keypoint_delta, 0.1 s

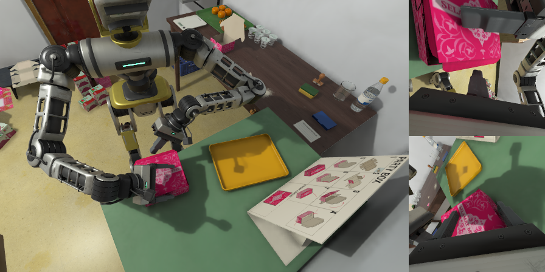R -70 643 251, 71 62 34, 3 46 -89, 88. L -139 635 365, -60 69 -40, -71 -69 -13, 0. Base. Camera 1570, 6 82 56, 100 -7 0

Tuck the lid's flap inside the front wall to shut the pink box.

R500500501498500502499500502 L503505492496497498503503499 B500500500
